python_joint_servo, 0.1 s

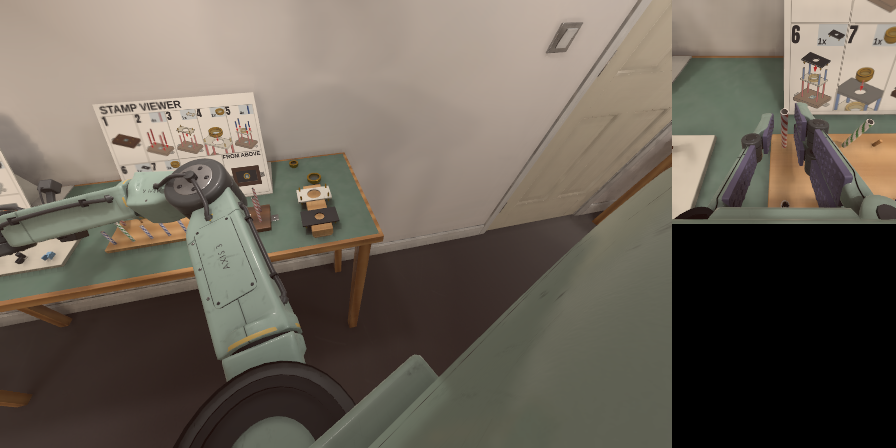R joints 12 100 -100 82 44 -86 -83, 936 204 79, 78 -31 -55, -37 -93 0, 24. Torso joints 586. Base. Camera 221 -45 514, 56 -38 -74, -56 -83 0
arm.servo_j([0.207, 1.741, -1.745, 1.429, 0.770, -1.494, -1.446])
arm.gripper.move(0.024)
torso.move(0.586)
base.move(0.000, 0.000, 0.000)

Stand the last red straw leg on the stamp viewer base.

arm.servo_j([0.210, 1.742, -1.744, 1.433, 0.770, -1.495, -1.445])
arm.gripper.move(0.000)
